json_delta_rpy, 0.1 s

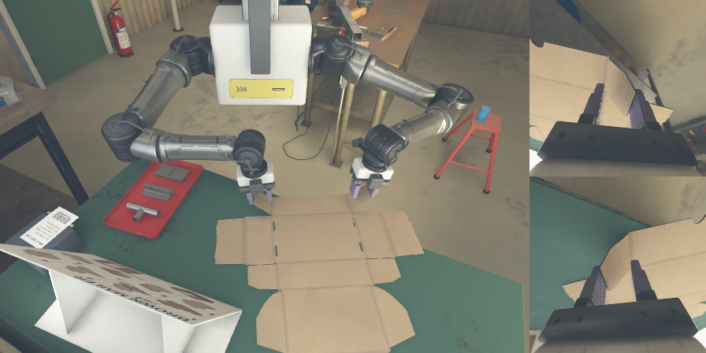R 447 6 896, -1 13 -99, -8 99 13, 40. L 422 297 896, 1 -12 -99, -8 99 -12, 41. Base. Camera 1096 42 1605, -72 -2 -70, -3 100 -1

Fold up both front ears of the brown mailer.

{"right": {"position": {"x": -0.8, "y": 16.1, "z": 3.7}, "rotation": {"roll": 2.5, "pitch": 0.6, "yaw": -0.2}, "grip": 0.42}, "left": {"position": {"x": 1.4, "y": -15.8, "z": 4.1}, "rotation": {"roll": -2.4, "pitch": -0.6, "yaw": -0.1}, "grip": 0.43}}
